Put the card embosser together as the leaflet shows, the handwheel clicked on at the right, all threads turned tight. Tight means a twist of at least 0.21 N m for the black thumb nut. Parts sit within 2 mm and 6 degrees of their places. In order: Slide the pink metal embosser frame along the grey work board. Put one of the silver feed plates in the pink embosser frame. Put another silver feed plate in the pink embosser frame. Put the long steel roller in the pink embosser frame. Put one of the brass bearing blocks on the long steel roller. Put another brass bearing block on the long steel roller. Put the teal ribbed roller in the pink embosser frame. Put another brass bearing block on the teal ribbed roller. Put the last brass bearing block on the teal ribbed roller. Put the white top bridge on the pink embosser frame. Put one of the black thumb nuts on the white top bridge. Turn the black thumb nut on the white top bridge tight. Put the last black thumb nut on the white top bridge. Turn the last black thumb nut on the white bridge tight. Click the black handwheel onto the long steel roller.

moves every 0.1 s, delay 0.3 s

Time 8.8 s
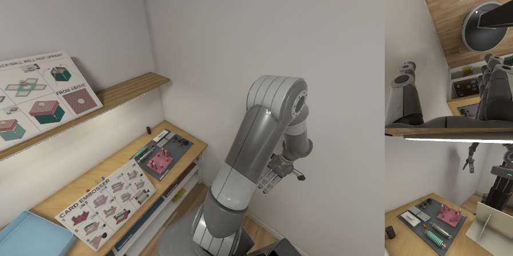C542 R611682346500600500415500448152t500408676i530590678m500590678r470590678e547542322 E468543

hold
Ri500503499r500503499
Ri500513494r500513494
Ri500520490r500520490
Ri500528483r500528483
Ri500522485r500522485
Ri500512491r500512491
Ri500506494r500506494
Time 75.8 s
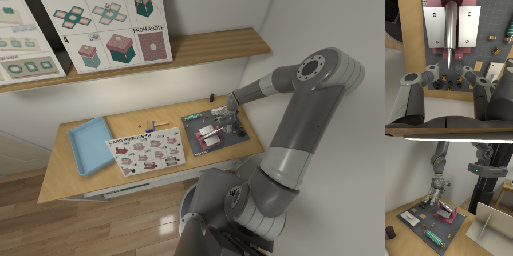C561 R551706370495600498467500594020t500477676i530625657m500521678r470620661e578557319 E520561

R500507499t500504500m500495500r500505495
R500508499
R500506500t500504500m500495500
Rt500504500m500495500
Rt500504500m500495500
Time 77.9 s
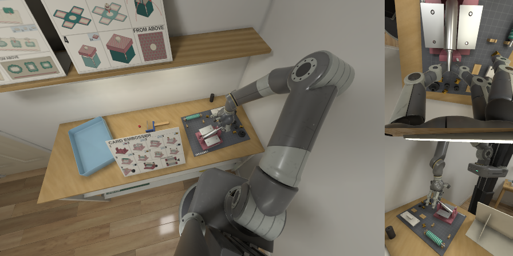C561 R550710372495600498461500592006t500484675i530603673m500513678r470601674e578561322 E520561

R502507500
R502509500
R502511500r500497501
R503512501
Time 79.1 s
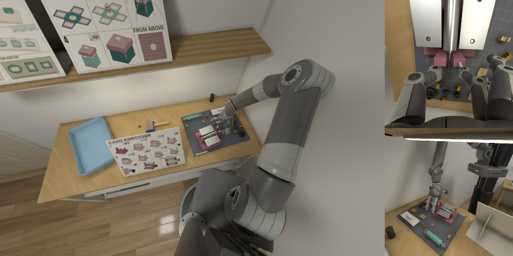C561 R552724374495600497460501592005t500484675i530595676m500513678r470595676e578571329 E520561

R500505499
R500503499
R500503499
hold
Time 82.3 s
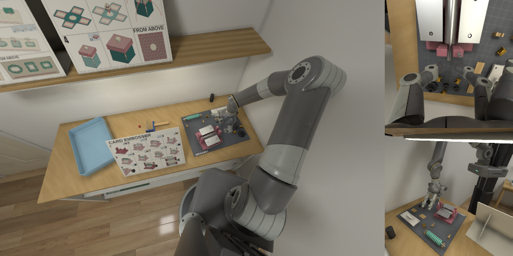C561 R555716375495600498460500592025t500475676i530625657m500523678r470625657e580565325 E520561

R505502500500508499500
R509504500501516498500m500502500
R515506501501526497500t500499500
R520508501501534496500
R522509502501539495500
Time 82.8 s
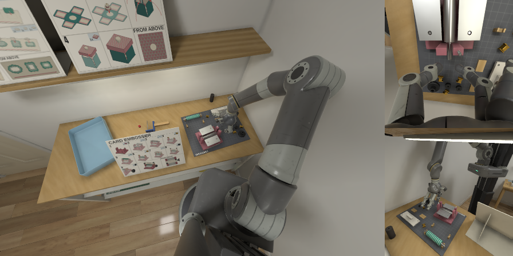C561 R556717375496600499468500595029t500473676i530625657m500525678r470625657e579565325 E520561

R523510502500541495500
R524510502499542495500
R525510502498542495500e490511510
R524510502497540495500e494513509
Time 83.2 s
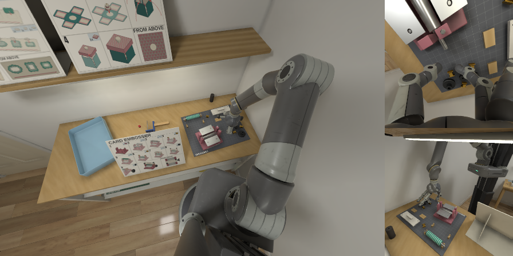C561 R565720376502600500521500598030t500472676i530625657m500525678r470625657e573565327 E520561

R522510502497538496500
R518509502497531497500
R513509501498522498500
R508507500499513498500
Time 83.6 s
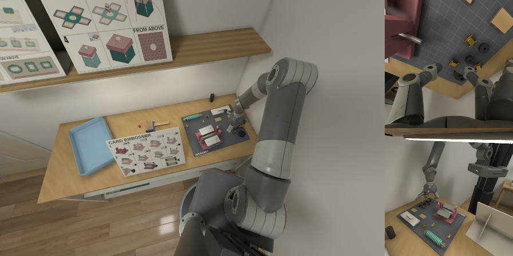C561 R577725376507599492580499560030t500472676i530625657m500525678r470625657e569571332 E520561

R504505500500506499500
hold
R500501500500500500500
hold
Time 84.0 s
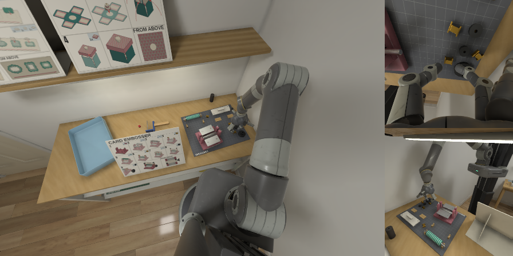C561 R581728376507599488592499540030t500472676i530625657m500525678r470625657e568575334 E520561

R500500500
hold
hold
R500505500
R500511499
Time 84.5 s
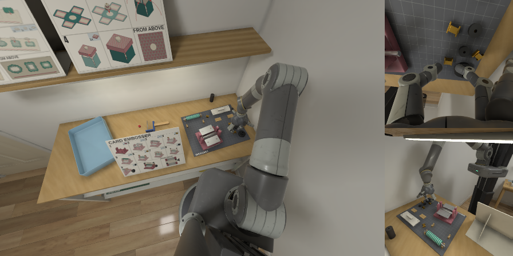C561 R581729377507599488592498539030t500472676i530625657m500525678r470625657e568576334 E520561

R500514499
R500513500t500505500m500496500
R500508500m500495500
R500504500t500505500m500495500
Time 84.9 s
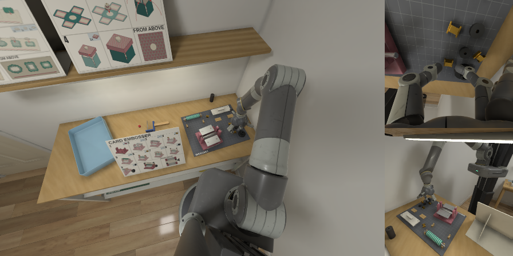C561 R581733376507599488592499539030t500472676i530625657m500525678r470625657e569579336 E520561

R500501500t500502500m500495500
Rt500503499i500499501m500496499
Rt500508497i500495504m500489495r500497503
Rt500513495i500493506m500482492r500493506
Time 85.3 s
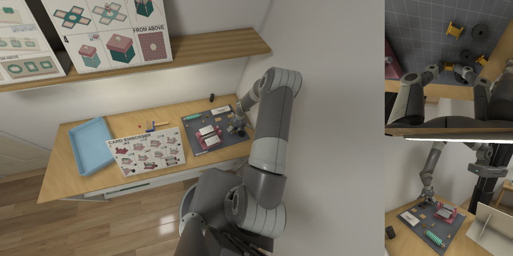C561 R581735376507599488592499539021t500476676i530625657m500521678r470625657e569581337 E520561

Rt500513495i500493506m500481492r500491508
Rt500514495i500492506r500492506
R500499500i500492506r500492506
R499495500i500492506r500493505
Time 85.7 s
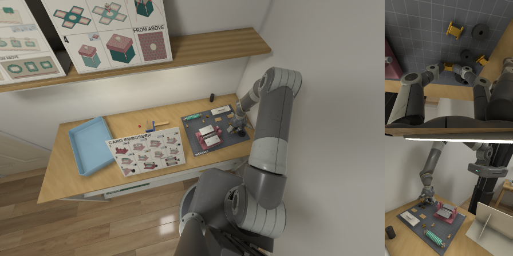C561 R581735376507599488592499539018t500478675i530619662m500519677r470619662e569581337 E520561

R497489500i500492505
R491481499500499500500i500492505
R484474497500498500500
R476467496500498500500i500493504r500502499
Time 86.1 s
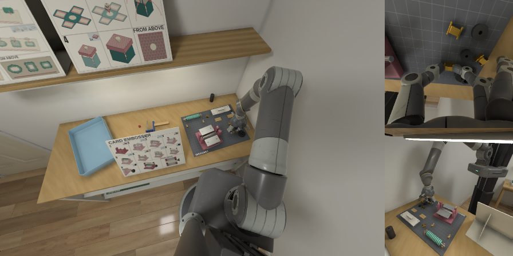C561 R581734376507599488592498539017t500478675i530611668m500519677r470607671e568580336 E520561

R470464495499497500500
R465464495499496501500
R462466494499497501500i500497501
R460473493500497500500e481478487
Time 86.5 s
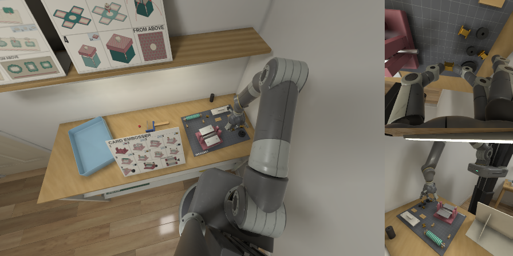C561 R573722375507599489591498542017t500478675i530602673m500519677r470607671e564570333 E520561

R459480493499497500500i500497501
R466490495499498501500i500496502
R475498497499498501500
R486505497
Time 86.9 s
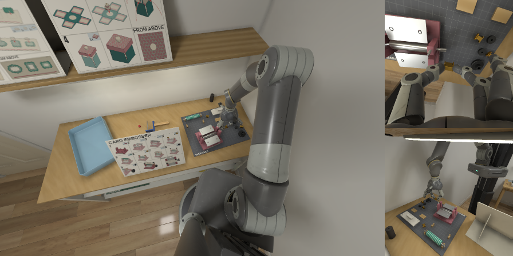C561 R556708372507599489588499547017t500478675i530598675m500519677r470608670e555558326 E520561

R494507499
R499505500
R501502500
hold
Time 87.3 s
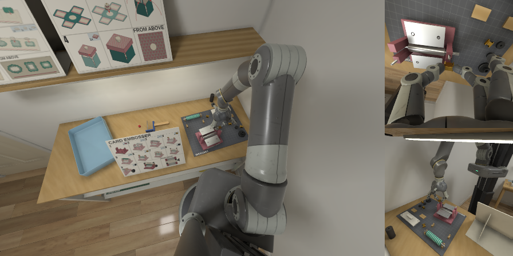C561 R546708371507599488587500549017t500478675i530595677m500519677r470608670e549556325 E520561

R500500500
hold
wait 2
R500501500501500500500
R500502501
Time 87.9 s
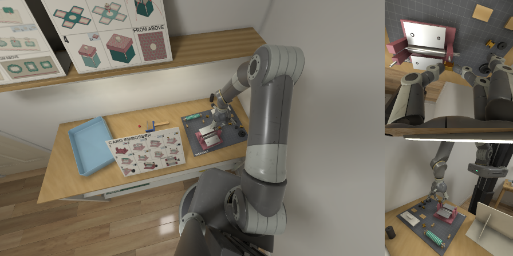C561 R546709371507599488587500549017t500478675i530594677m500519677r470608670e549557326 E520561

R500503500501500500500
R500504500
R500504500
R500504500
R500504500
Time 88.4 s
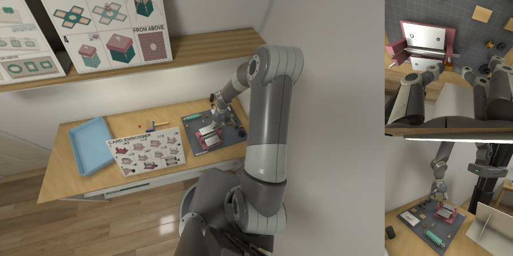C561 R546710371507599489587499549017t500478675i530594677m500519677r470608670e549558327 E520561

R499504500
hold
hold
hold
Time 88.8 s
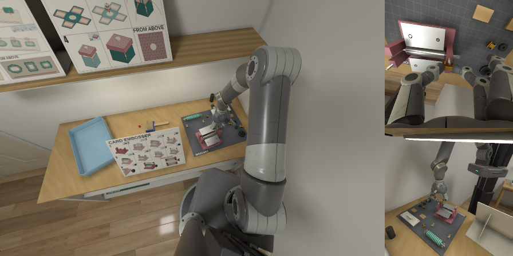C561 R546712371507599489587499549017t500478675i530594677m500519677r470608670e549559327 E520561

R500505500501500500500
R500511500501500499500
R500516500501500498500
R499517500501500498500
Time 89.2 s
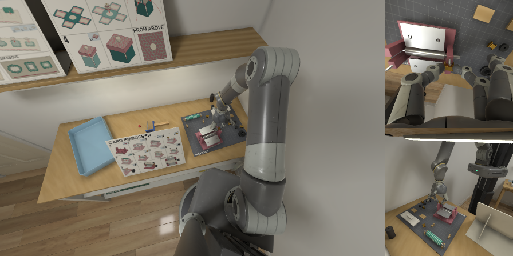C561 R546712371507599489587499549017t500478675i530594677m500519677r470608670e548559328 E520561

R499512500
R499507500
hold
hold
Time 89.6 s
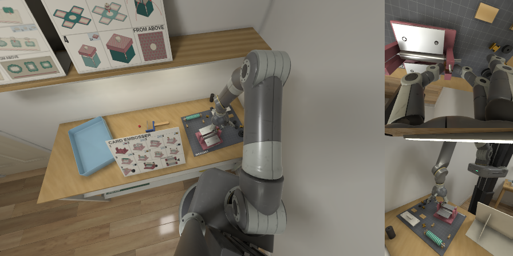C561 R546718371509599491587497548017t500478675i530594677m500519677r470608670e546563331 E520561

hold
R500501500t500507498m500491497
Rt500499500m500499500
Rt500498500m500501500
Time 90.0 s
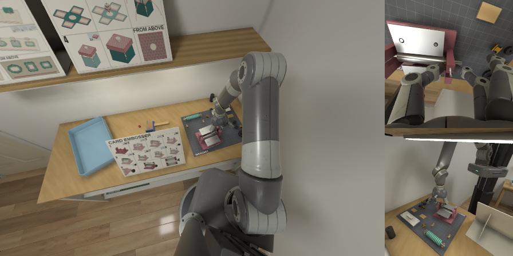C561 R546720371509599491587496548017t500478675i530594677m500519677r470608670e545564331 E520561

Rt500497500m500502500
Rt500497500m500503500
Rt500495500i500509496m500506500r500505497
Rt500495500i500517491r500509494
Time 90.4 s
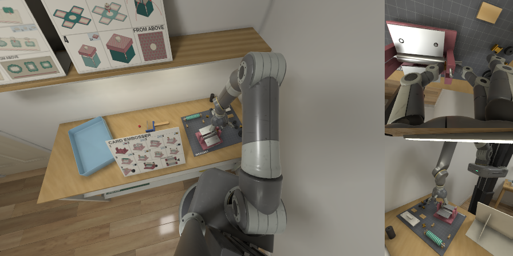C561 R546721371509599491587496548021t500476676i530594677m500521678r470608670e545565332 E520561

R500498500t500496500i500521487r500507495
R500493500i500518487m500502500r500506495
R500487500i500512491r500508493
R500481499t500499500i500509493r500505496
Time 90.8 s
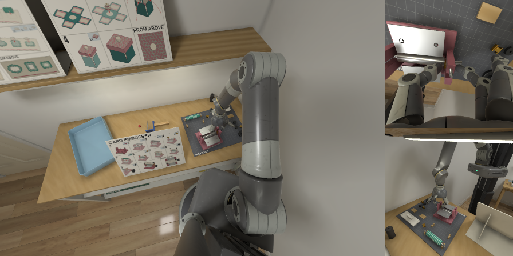C561 R546721371509599491587496548031t500472676i530606671m500526678r470613667e545565331 E520561

R500477499i500506495m500501500r500506495
R500479500
R500484500r500505496
R500492500i500503497r500505496
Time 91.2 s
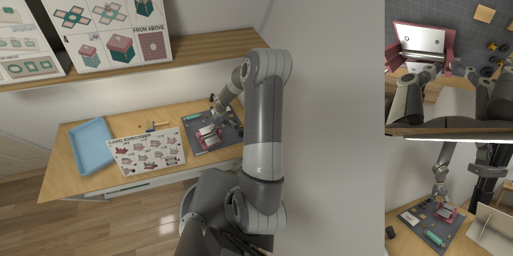C561 R545714371509599491587496548034t500470676i530623659m500527678r470618663e545560329 E520561

Rr500505496
hold
hold
R502494500500495500500t500504500i500502498m500496500
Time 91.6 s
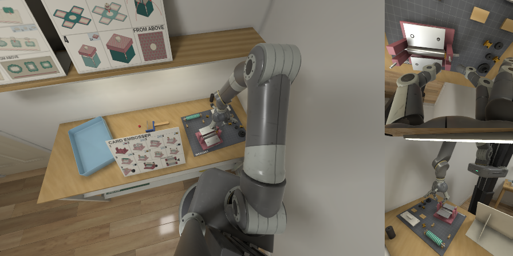C561 R545708371509599491587496548035t500470676i530622659m500528678r470623659e546556325 E520561

R504489501501490500500t500505500m500495500
R506488501502481502500
R507490502502471503500t500501500i500503497m500499500
R507494502502462504500t500504499i500502498m500494498r500498502
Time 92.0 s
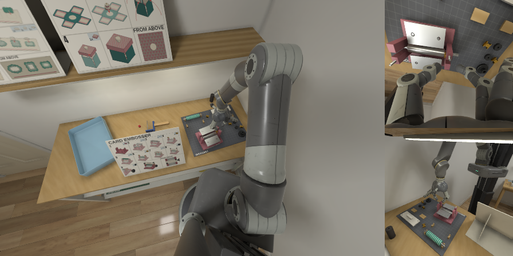C561 R546706371510599492585496553032t500471676i530622660m500527678r470625657e546555325 E520561

R507498502501456505500t500502500i500504497m500498500r500500499
R507500502501455506500t500504499i500503498m500494498r500498502e540502496
R508501502500455506500t500509497i500499501m500488496r500495504
R508503503499457506500t500502500i500501499m500498500r500502498
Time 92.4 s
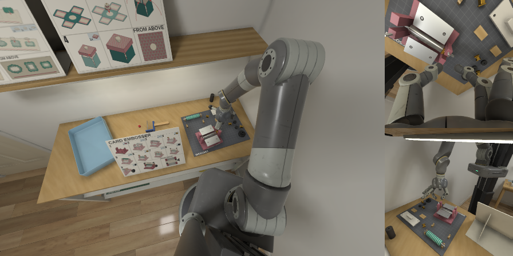C561 R549703372507600499550498587023t500475675i530621661m500522677r470624657e553551321 E520561

R506508503499462505500t500498501i500502498m500504502
R504519502498471504500i500503497m500508503r500504496
R503530501499480502500i500503497
R502535501499490501500i500503497
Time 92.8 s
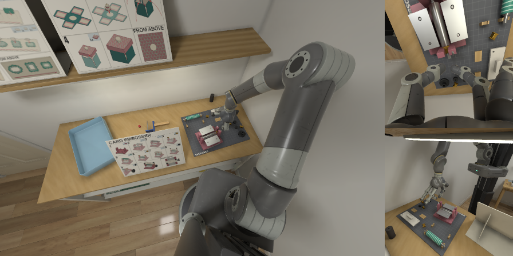C561 R552705373498600500478500598014t500479675i530622659m500517676r470623659e573555320 E520561

R500534500500497500500i500504496
R500524500
R500514500501500500500
R500506499
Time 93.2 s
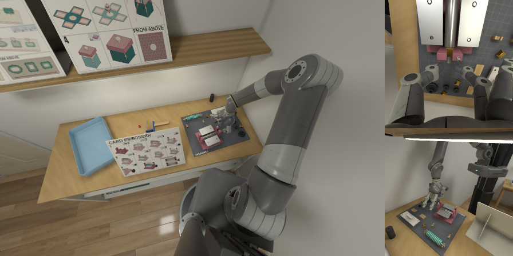C561 R552719374496600497459501591021t500477676i530622660m500521678r470624657e577567327 E520561

hold
hold
hold
R500505500
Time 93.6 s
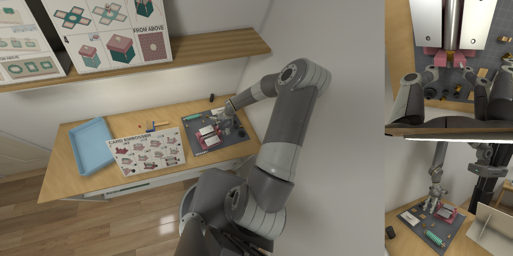C561 R553723374496600498459500591021t500476676i530622659m500521678r470624657e576570329 E520561

R500510500t500504500i500503497m500497500
R500512500m500496500
R500511500500500501500t500504500m500496500
R500506500t500504500i500503497m500496500
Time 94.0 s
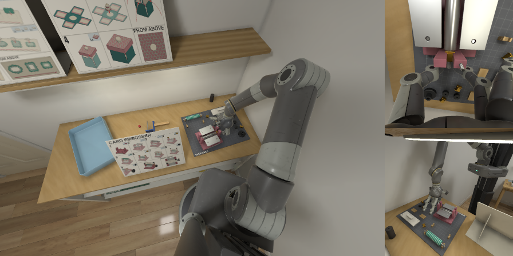C561 R553725374496600498459500591021t500477676i530622660m500521678r470624657e576571330 E520561

R500502500t500504500m500496500
Rt500504500m500496500
Rt500504500m500496500
Rt500501500m500499500
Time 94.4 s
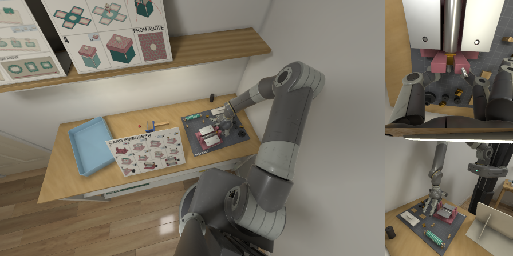C561 R552728374495600498459500591012t500481676i530621660m500517678r470624657e576573331 E520561

Rt500505498i500503498m500493497r500498502
Rt500509496i500499501m500485493r500495505
Rt500513494i500494504m500480491r500493506
Ri500492506r500492506
Ri500492506r500492506
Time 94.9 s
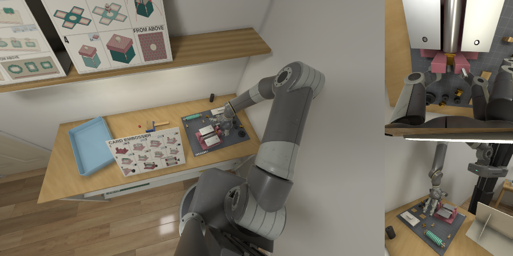C561 R552728374495600498459500591008t500483676i530622660m500514678r470624658e576573331 E520561

R499500500i500492505r500492506
Ri500492505r500492505
Rt500512495i500492505r500492505
R500500500i500492505r500492505
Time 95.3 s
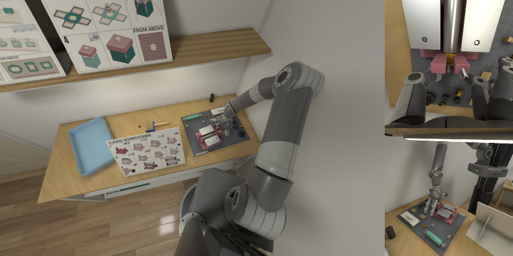C561 R552729374495600498459500591006t500484675i530613666m500513677r470615665e576574331 E520561

R501500500i500492505r500492505
R502500501i500493504r500492505
hold
R502500501
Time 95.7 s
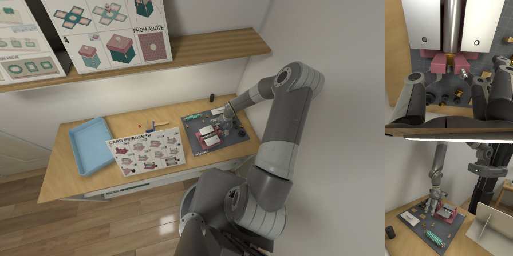C561 R552729374495600498459500591006t500484675i530603672m500513677r470605671e576574331 E520561

hold
hold
hold
Rt500506498m500490497
Rt500499500m500499500
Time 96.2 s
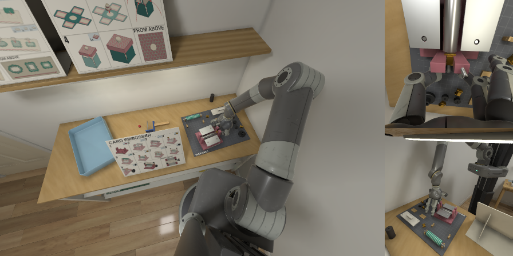C561 R553729374495600498459500591007t500484675i530598675m500514678r470598675e577574331 E520561

Rt500498500m500501500
Rt500497500m500502500
Rt500497500m500503500
Rt500493500i500508496m500507500r500508496
Rt500494500i500515491r500515491
R500499500i500515490r500519488
R500493500i500513491r500515489
R500487500i500513490m500501500r500510492
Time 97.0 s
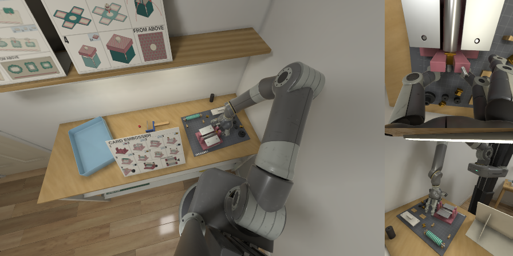C561 R553729374495600498459500591015t500480676i530599675m500518678r470600675e577574331 E520561

R500480500i500511492r500508493
R500476500i500507494
R500478499
R500484500r500502498e504491492
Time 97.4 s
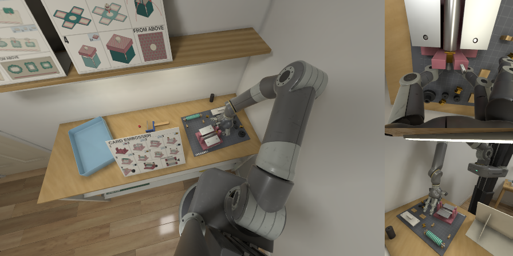C561 R553726374495600498459500591023t500475676i530617663m500522678r470619662e577572329 E520561

R500492500i500503497r500501499e504497496
R500498500
hold
hold
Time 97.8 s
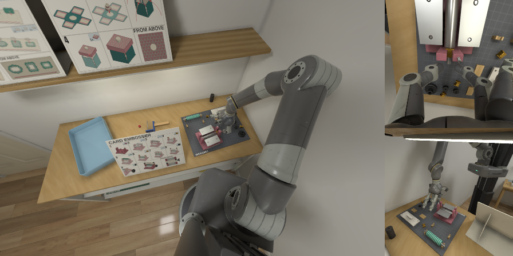C561 R553717374495600498459500591024t500475676i530622659m500523678r470624657e578565325 E520561

R507503506499504501500t500498500m500502500
R515508514499508503500
R524512522499511506500
R530515527499513507500
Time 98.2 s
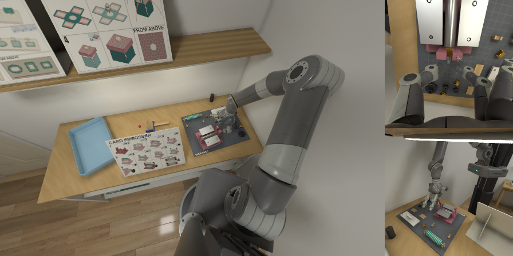C561 R553716374495600498460500592024t500475676i530622659m500523678r470624657e579566325 E520561

R534517529499515508500
R532517529499515508500
R527516524500513507500
R520513518501509505500
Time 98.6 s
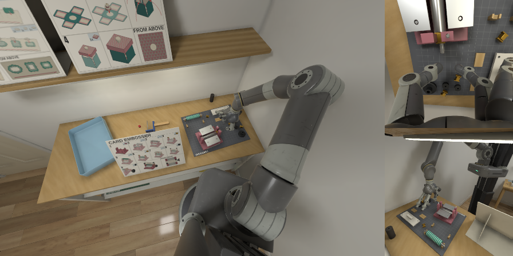C561 R562721383487599497475500597027t500474676i530622659m500524678r470624657e588575326 E520561

R512509510501505503500
R505506505501503501500
hold
R500501501
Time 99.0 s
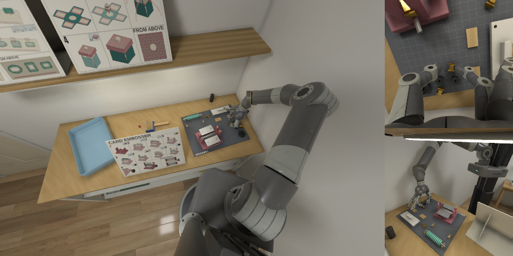C561 R574728394477597499493499600028t500473676i530622659m500524678r470624657e598590326 E520561

hold
hold
hold
R501505500
R501510500500499500500
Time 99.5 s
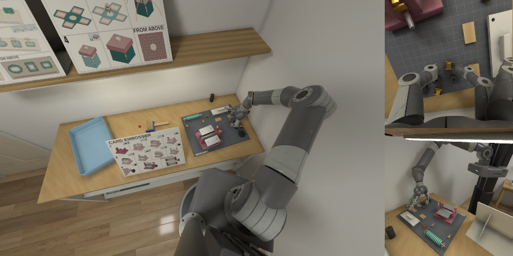C561 R575730395476597500496499600028t500473676i530622659m500524678r470624657e599592326 E520561

R500512500
R500512500t500504500i500503498m500496500
R500508500m500495500
R500504499t500504500m500495500
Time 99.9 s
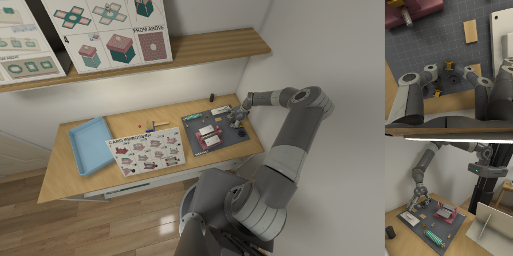C561 R575732395476597500495499600028t500473676i530622659m500524678r470624657e599594327 E520561

Rt500504500m500495500
Rt500504500m500495500
Rt500504500m500495500
Rt500504500m500495500
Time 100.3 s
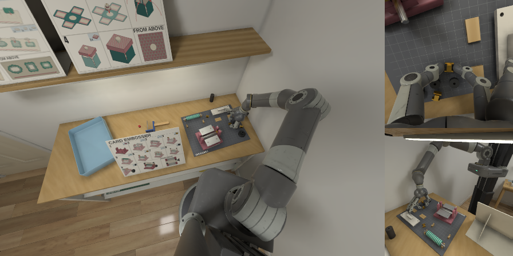C561 R575736395476597500495499600019t500477676i530624657m500520678r470624657e599597327 E520561

Rt500504500m500501500
Rt500501500m500497499
R500499500500499500500t500503499i500497503m500492497r500497503
R499494499500496500500t500505498i500493506m500486495r500493506
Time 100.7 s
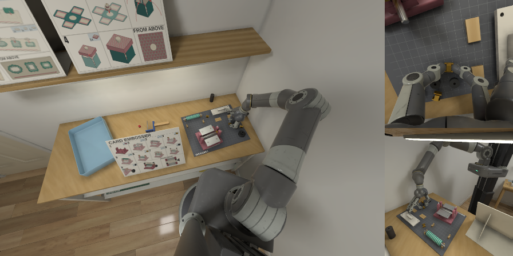C561 R575735395476597500495499600011t500481676i530625657m500516679r470624657e599596327 E520561

R497489498500493501500t500507497i500493506m500486494r500493506
R495490495500488502500i500492506m500489496r500492506
R493494493499483502500i500492506m500491497r500492506
R492502493499481502500i500492506m500490496r500492506
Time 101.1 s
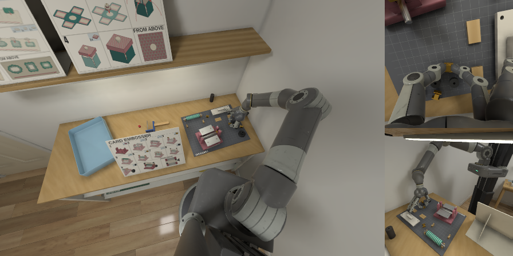C561 R575734394476597499491499600009t500482676i530621661m500514678r470620661e599596327 E520561

R493509494499483502500t500508497i500492505m500488495r500492505
R496510496499490501500t500509497i500492505m500486495r500492505
R498507498499496500500i500492505m500486494r500492505
Rt500508497i500492505m500488495r500492505
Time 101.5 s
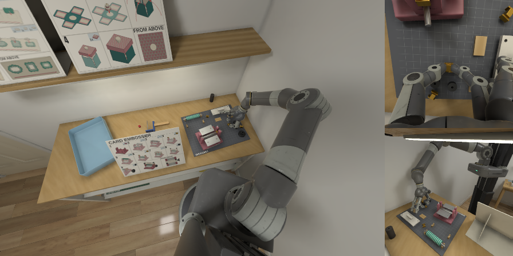C561 R572733392474596492466499594008t500482675i530611667m500514678r470611668e600596327 E520561

R500501500500500500500t500505498i500492504m500493497r500492504
Rt500504499i500497501m500494498r500497501
hold
Rt500503499m500495498
